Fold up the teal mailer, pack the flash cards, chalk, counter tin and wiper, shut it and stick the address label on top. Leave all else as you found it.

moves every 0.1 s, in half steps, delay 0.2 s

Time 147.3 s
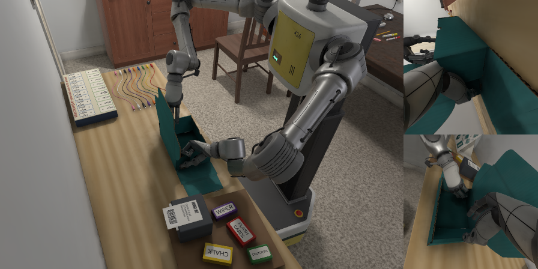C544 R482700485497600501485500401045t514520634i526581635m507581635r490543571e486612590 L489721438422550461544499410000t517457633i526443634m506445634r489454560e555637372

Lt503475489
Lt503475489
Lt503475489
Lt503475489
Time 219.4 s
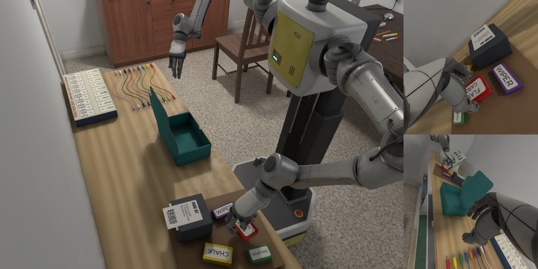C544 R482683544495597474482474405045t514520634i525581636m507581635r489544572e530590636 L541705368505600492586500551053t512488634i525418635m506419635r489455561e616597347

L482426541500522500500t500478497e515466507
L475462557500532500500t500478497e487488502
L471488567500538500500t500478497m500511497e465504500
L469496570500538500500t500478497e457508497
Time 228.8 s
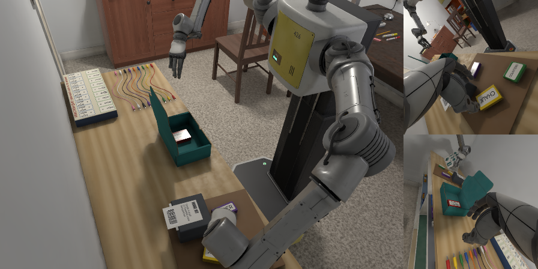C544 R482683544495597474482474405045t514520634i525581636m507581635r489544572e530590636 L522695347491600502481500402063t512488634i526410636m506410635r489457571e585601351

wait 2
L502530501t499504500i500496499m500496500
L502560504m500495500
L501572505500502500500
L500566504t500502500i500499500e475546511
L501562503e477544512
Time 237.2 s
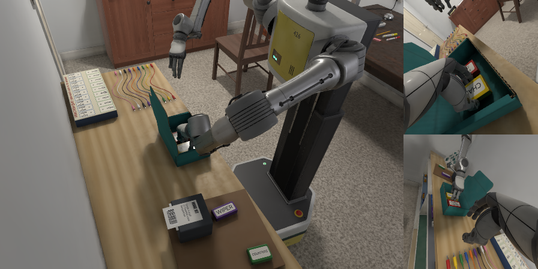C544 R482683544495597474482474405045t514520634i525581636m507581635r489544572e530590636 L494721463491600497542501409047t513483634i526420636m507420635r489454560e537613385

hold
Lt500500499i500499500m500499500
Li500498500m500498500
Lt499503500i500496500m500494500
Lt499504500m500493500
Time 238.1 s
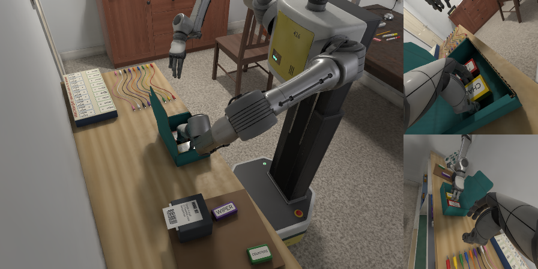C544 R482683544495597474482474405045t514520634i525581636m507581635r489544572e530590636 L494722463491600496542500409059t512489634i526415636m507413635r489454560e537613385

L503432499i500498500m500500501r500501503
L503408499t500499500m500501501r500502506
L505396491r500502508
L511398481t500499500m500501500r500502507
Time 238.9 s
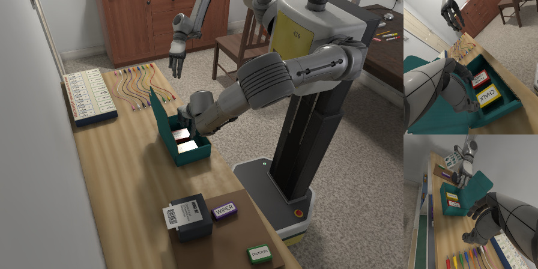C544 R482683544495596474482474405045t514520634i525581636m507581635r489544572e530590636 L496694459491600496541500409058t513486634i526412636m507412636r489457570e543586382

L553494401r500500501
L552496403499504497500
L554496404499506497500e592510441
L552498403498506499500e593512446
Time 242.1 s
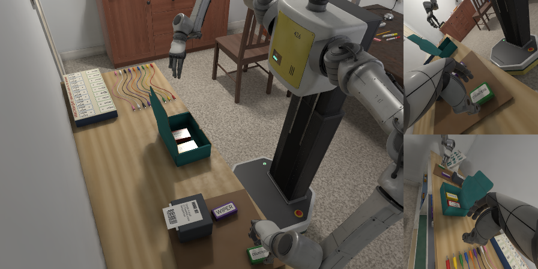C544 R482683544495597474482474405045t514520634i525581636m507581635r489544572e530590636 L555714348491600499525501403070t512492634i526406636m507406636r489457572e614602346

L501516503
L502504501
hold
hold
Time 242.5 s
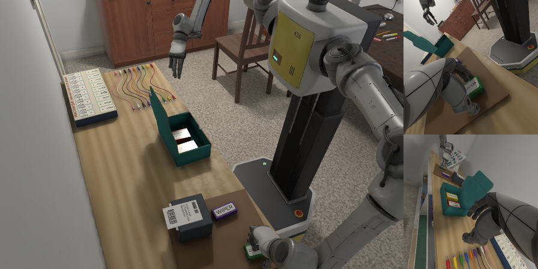C544 R482683544495597474482474405045t514520634i525581636m507581635r489544572e530590636 L555720349491600499525501403070t512492634i526406636m507406636r489457572e613605346

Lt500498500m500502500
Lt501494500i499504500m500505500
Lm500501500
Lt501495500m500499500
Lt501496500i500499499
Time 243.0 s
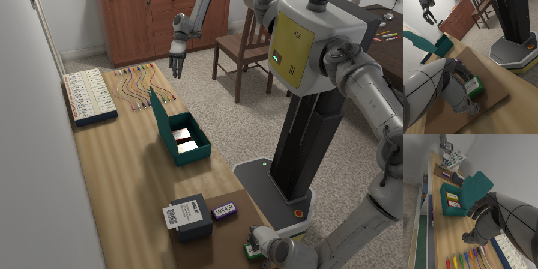C544 R482683544495597474482474405045t514520634i525581636m507581635r489544572e530590636 L555720349491600498525501403065t512489634i526408636m507408636r489457572e613605346

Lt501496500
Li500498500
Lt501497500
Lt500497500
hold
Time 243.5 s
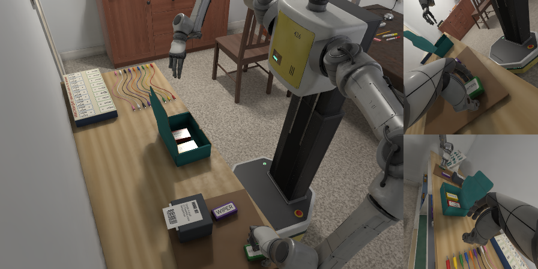C544 R482683544495597474482474405045t514520634i525581636m507581635r489544572e530590636 L555720349491600498525501403060t513482634i525407635m507406636r489457572e613605346

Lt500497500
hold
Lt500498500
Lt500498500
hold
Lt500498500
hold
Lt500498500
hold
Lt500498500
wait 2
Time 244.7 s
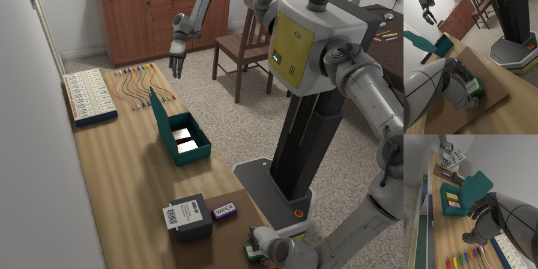C544 R482683544495597474482474405045t514520634i525581636m507581635r489544572e530590636 L555720349491600498525501403052t514475634i525407636m507406636r489457572e613605346

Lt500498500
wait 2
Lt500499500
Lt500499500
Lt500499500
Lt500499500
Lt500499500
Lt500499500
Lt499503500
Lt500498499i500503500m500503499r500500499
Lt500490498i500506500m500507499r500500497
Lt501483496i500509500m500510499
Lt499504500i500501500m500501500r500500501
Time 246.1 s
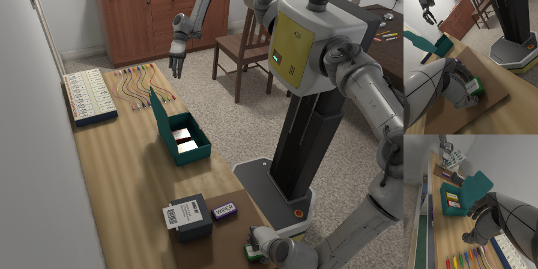C544 R482683544495597474482474405045t514520634i525581636m507581635r489544572e530590636 L555720349491600498525501403048t515472634i525408636m507408635r489457571e613605346

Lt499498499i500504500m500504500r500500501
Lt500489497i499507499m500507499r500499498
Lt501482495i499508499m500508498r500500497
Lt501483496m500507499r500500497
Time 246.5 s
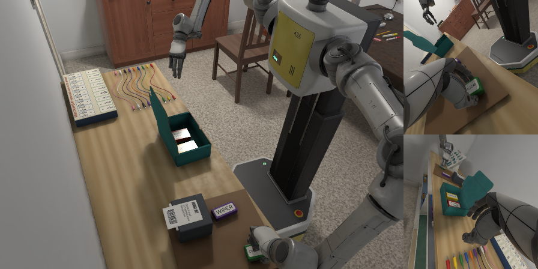C544 R482683544495597474482474405045t514520634i525581636m507581635r489544572e530590636 L555720349491600498525501403045t515472633i525411635m507411635r489457570e613605346

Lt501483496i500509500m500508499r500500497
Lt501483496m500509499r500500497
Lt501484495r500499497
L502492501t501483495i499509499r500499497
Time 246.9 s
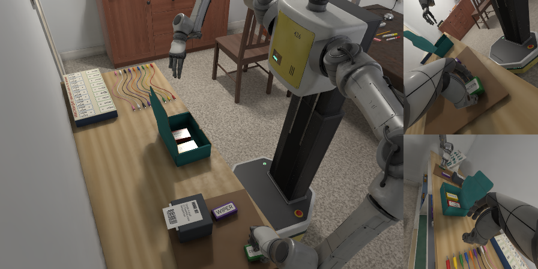C544 R482683544495597474482474405045t514520634i525581636m507581635r489544572e530590636 L555720349491600498525501403043t515470633i526411636m507410635r489456565e613605346

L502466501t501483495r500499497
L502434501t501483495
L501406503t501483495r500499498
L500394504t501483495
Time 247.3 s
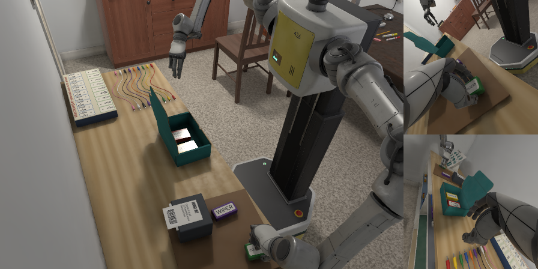C544 R482683544495597474482474405045t514520634i525581636m507581635r489544572e530590636 L555713348491600498525500403043t515470633i525411635m507411635r489455562e616601346

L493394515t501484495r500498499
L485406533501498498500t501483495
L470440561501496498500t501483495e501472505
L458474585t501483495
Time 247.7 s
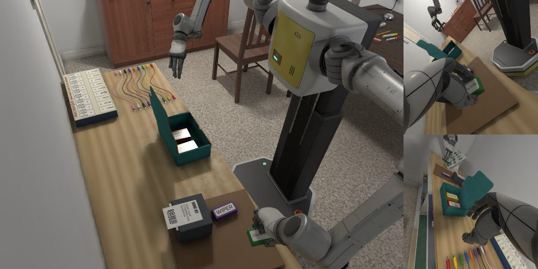C544 R482683544495597474482474405045t514520634i525581636m507581635r489544572e530590636 L554694351490600497525500403043t515470633i525411635m507411635r489454560e623592348

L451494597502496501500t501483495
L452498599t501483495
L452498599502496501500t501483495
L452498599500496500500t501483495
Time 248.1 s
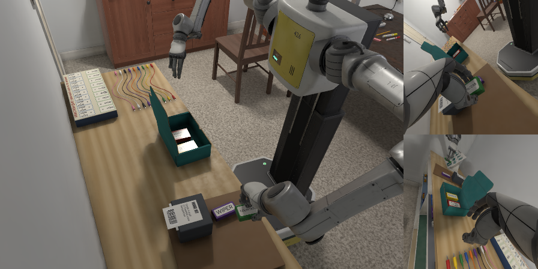C544 R482683544495597474482474405045t514520634i525581636m507581635r489544572e530590636 L543689371491600497528500404043t515470633i525411635m507411635r489453560e620588348

L452500599502496501500t501483495e436500501
L452500602502496501500t501483495
L453498600502496501500t501483495
L452498599501496503500t501483495
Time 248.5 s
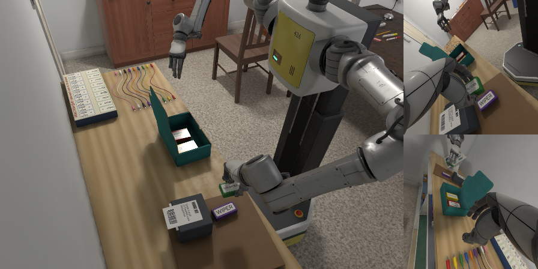C544 R482683544495597474482474405045t514520634i525581636m507581635r489544572e530590636 L533689389492600497531500405043t515470633i525411635m507411635r489453560e610588348

L453500598501496503500t501483495
L454500599502496501500t501483495
L452500599502496501500t501483495
L452500599501496503500t501483495
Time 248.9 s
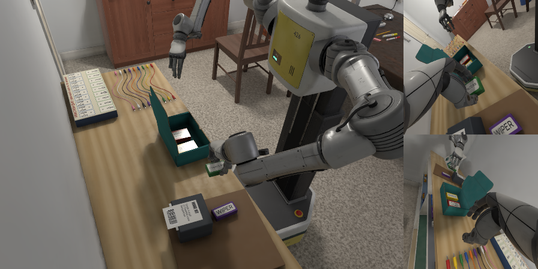C544 R482683544495597474482474405045t514520634i525581636m507581635r489544572e530590636 L521690413492600497534500406043t515470633i525411635m507411635r489453560e588587352

L452500599499496502500t501483495
L453498598499496502500t501483495
L453498598502496501500t501483495
L453498598t501483495
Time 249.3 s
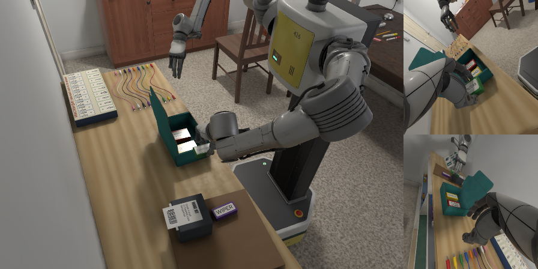C544 R482683544495597475482474405045t514520634i525581636m507581635r489544572e530590636 L512690431492600496537499407043t515470633i525411635m507411635r489453560e571585359

L453498598501498503500t501483495
L453498598501496503500t501483495
L451498597t501483495
L453498598501498503500t501483495
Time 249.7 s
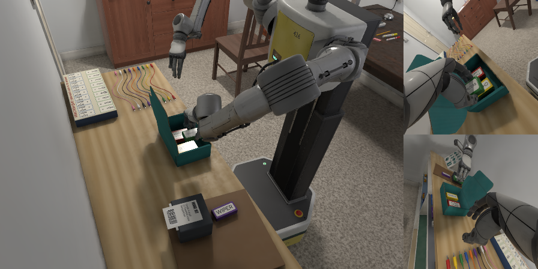C544 R482683544495597474482474405045t514520634i525581636m507581635r489544572e530590636 L499690455492600496539500408043t515470633i525411635m507411635r489453560e546582379

L453500598501498503500t501483495
L454506591501496503500t501483495
L466532568t501483495
L481554540t501483495
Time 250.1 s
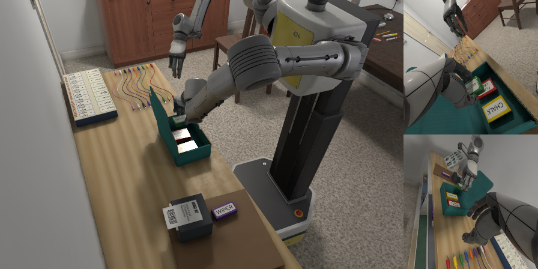C544 R482683544495597474482474405045t514520634i525581636m507581635r489544572e530590636 L490690473492600496540500409043t515470633i525411635m507411635r489453560e535582393

L492542516t501483495
Lt501483495
Lt501483495
Lt501483495
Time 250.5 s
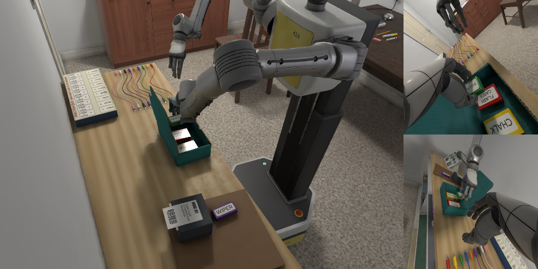C544 R482683544495597474482474405045t514520634i525581636m507581635r489544572e530590636 L486699481492600496541500409043t515470633i525411635m507411635r489453560e528590403

L503504499t501483495
L501530498t501483495
L499558497t501484495
L500570496t501484495
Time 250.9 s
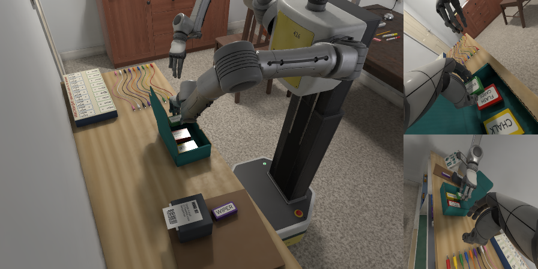C544 R482683544495597474482474405045t514520634i525581636m507581635r489544572e530590636 L486701481491600496541500409043t515470633i525411635m507411635r489453560e528592403

L504566498t501483495m499509498
L504548500t501483495
L503528499t501483495
L503512499t501483495
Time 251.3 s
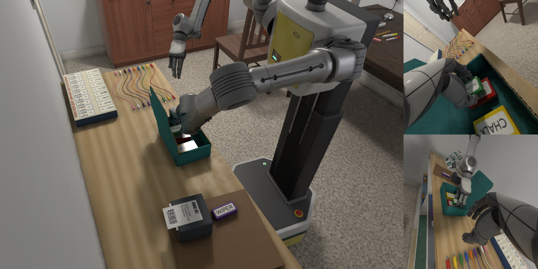C544 R482683544495597474482474405045t514520634i525581636m507581635r489544572e530590636 L486715481492600496541500409043t515470633i525412635m506411635r489453560e527606402

Lt501483495
Lt501483496
Lt501483496
Lt501487497i500506500m500506499
Lt500496499i500502500m500502500
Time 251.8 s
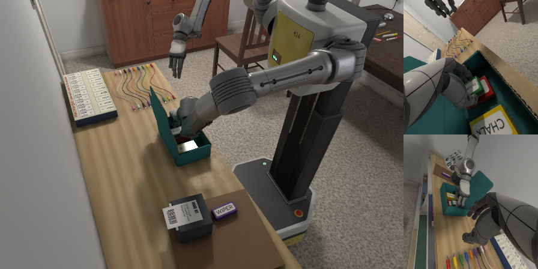C544 R482683544495597474482474405045t514520634i525581636m507581635r489544572e530590636 L485716481491600496541500409043t515471634i525412635m506411635r489453560e527607402

Lt500500499i500499500m500499500
Lt500501500
Li500499500m500499500
Lt500501500i500499500m500499500
L503498499t500502500i500497500m500497500
Lt499504500i500496500m500496500
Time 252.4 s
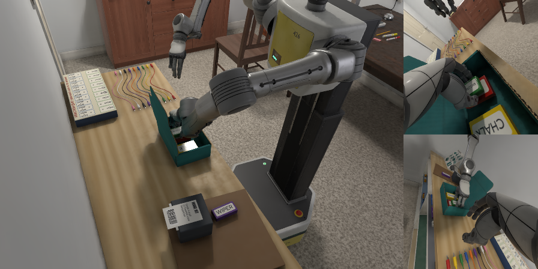C544 R482683544495597474482474405045t514520634i525581636m507581635r489544572e530590636 L485717481491600496541500409047t515473633i525410635m506409635r489453560e527608402

Lt499505500i500497500m500497500r500501502
Lt499509500i500499500m500499500r500502505
L503494499t498510500i500502500m500501500r500501506
L503474499m500502500r500501506
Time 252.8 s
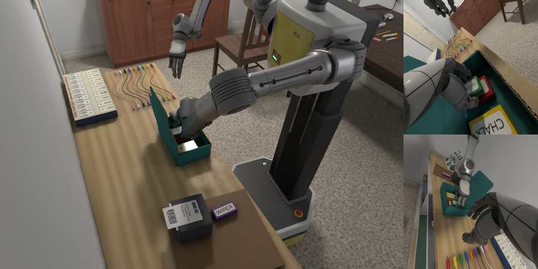C544 R482683544495597474482474405045t514520634i525581636m507581635r489544572e530590636 L486717481491600496541500409057t514479633i525406635m506406635r489454562e527608402

L501450498i500503500m500503500r500501505
L501422498i500503500m500503500r500502504
L505408496i500503500m500503500r500501503
L513410478t500501500m500503500
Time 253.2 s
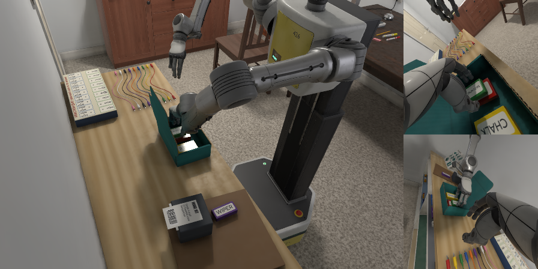C544 R482683544495597474482474405045t514520634i525581636m507581635r489544572e530590636 L485707481491600496541500409061t513486633i525409635m506409635r489456570e527598402

L526426453
L536456428
L544482412
L547494407
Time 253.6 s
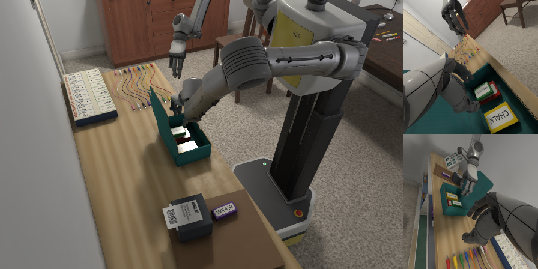C544 R482683544495596474482474405045t514520634i525581636m507581635r489544572e530590636 L490692472491599496541500409059t513487633i525411635m506411635r489456571e534584394

L548496405
L550498406499498497500
L549496408
L547496407
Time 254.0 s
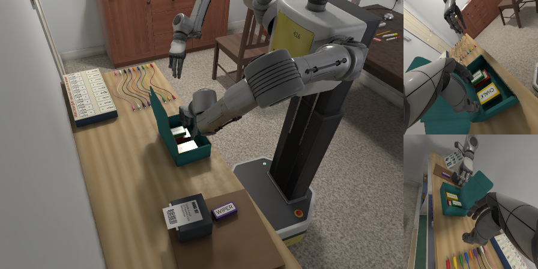C544 R482683544495597474482474405045t514520634i525581636m507581635r489544572e530590636 L500691453491600496542501409059t513487633i525411635m506411635r489456571e548583376

L548498405
L548498405e588514436
L545500403
L541500401498498499500
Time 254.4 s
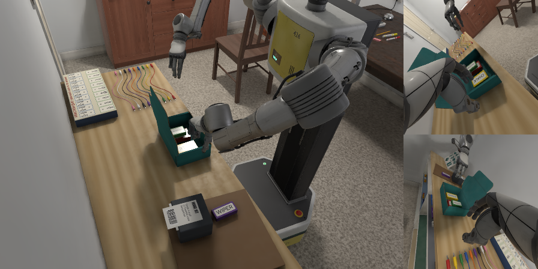C544 R482683544495596474482474405045t514520634i525581636m507581635r489544572e530590636 L510690433491600497542501409059t513487633i525411635m506411635r489456571e567584362

L542500404
L541502405501498498500
L539504404
L538504402498498499500
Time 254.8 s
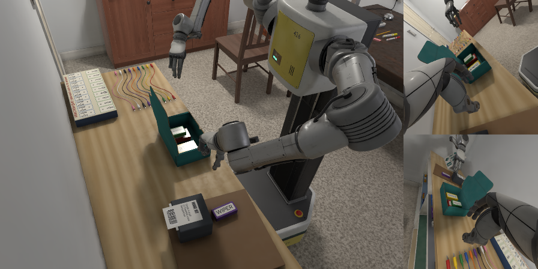C544 R482683544495597474482474405045t514520634i525581636m507581635r489544572e530590636 L518690415491600496543500410059t513487633i525411635m506411635r489456571e582586354

L539506404498498499500
L537518408
L534528417500498500500
L521522450
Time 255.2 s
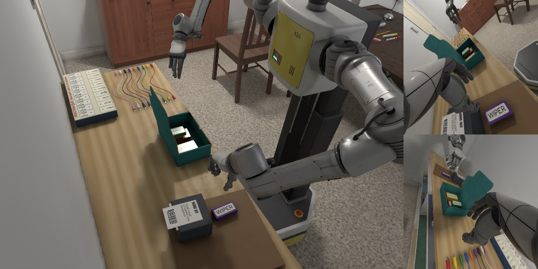C544 R482683544495597474482474405045t514520634i525581636m507581635r489544572e530590636 L527692392491600496544500410059t513487633i525411635m506411635r489456571e604590348

L509508482
hold
hold
hold
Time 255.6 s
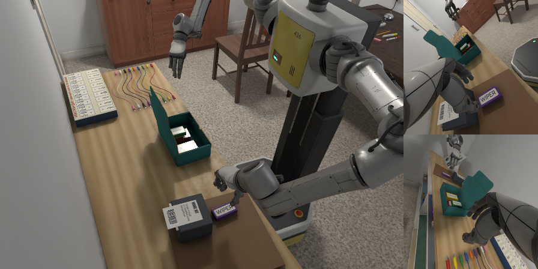C544 R482683544495597474482474405045t514520634i525581636m507581635r489544572e530590636 L529695385491600496545501411059t513487633i525411635m506411635r489456571e608592348

hold
L500530504500502500500
L499562506
L499572506500502500500
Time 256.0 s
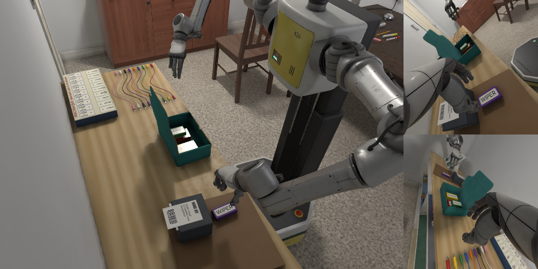C544 R482683544495597474482474405045t514520634i525581636m507581635r489544572e530590636 L529697386491600496544500410059t513487633i525411635m506411635r489456571e607594347

L501566503
L503562502
L504556500
L503546502
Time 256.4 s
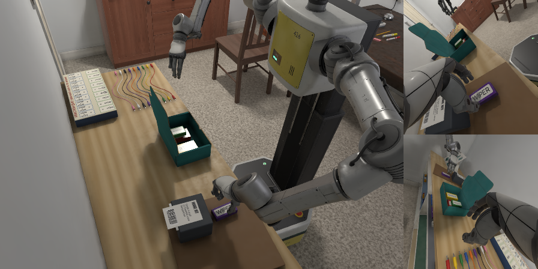C544 R482683544495597474482474405045t514520634i525581636m507581635r489544572e530590636 L529711387492600497543500410059t513487633i525411635m506411635r489456571e603602347

L502532501
L502516501
hold
hold
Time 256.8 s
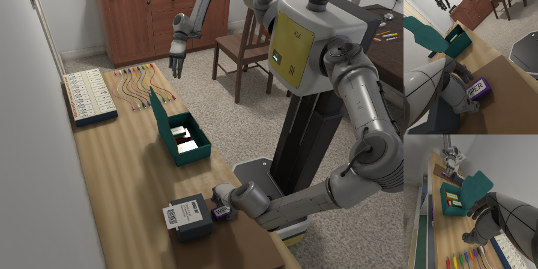C544 R482683544495597474482474405045t514520634i525581636m507581635r489544572e530590636 L529720387492600497544500410059t513487633i525411635m506411635r489456571e600610347

L502498501
Lt500498500i500502500m501501500
Lt501495500i500505500m501505500
hold
Lt501496500i500505500m500505500
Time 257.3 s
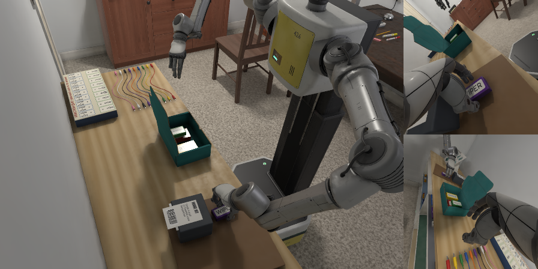C544 R482683544495597474482474405045t514520634i525581636m507581635r489544572e530590636 L529720387492600496544500410059t513487633i525412635m507412635r489456571e600610347

Lt501497500i500505500m500505500
Lt500497501i500505500
Lt500497501i500505500m500504501
Lt501496500i500505500m500504500
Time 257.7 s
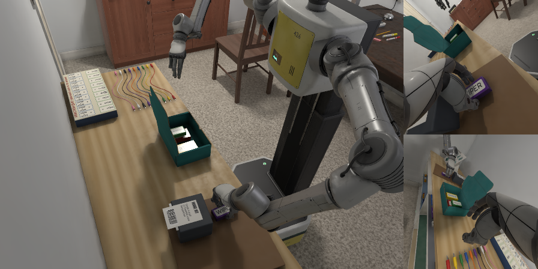C544 R482683544495597474482474405045t514520634i525581636m507581635r489544572e530590636 L529720387492600496544500410046t513481633i525419635m507419635r489456571e600610347

Lt501495500i500505500m500505500
Lt501495500i500505500m500505500
Lt500501500i501500500m500502500
Lt500493499i500503499m499503499r500500499
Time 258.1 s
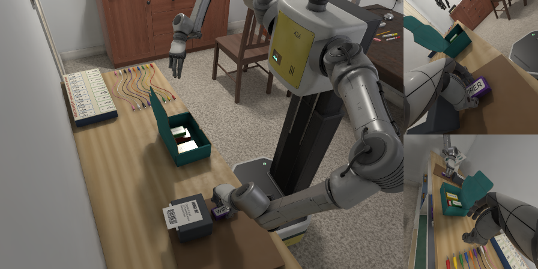C544 R482683544495597474482474405045t514520634i525581636m507581635r489544572e530590636 L529720387492600496544500410037t514478634i525424636m507424636r489456571e600610347

Lt501484496i499507498m499506497r500500497
Lt502478495i499510498m499508497
Lt502480495m500508497r500500497
L502494501t502480495i499511497m500510497r500500497
L502468501t501480495r500500497
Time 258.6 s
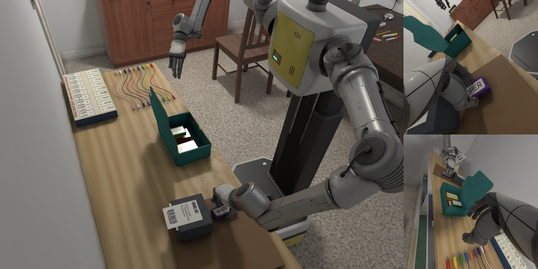C544 R482683544495597474482474405045t514520634i525581636m507581635r489544572e530590636 L529720387492600496544500410035t514476634i526425635m506425635r489456569e600610347

L503438499t501480495r500500497
L503414499t501480495r500499497
L501400503t501480495r500499497
L498398511t501480495r500499497
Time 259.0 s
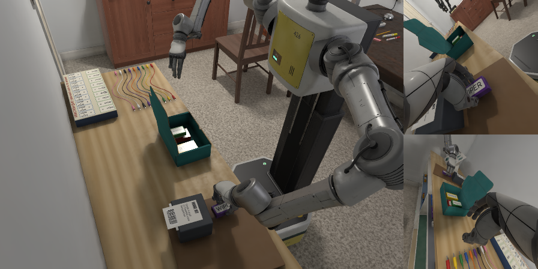C544 R482683544495597474482474405045t514520634i525581636m507581635r489544572e530590636 L529711387491600496544500410035t514476634i526425635m507425635r489456565e603602347

L493406524501502498500t501480495r500499498
L480436553t501480495r500499498
L470468580t501480495r500498499e441474513
L465490593t501480495
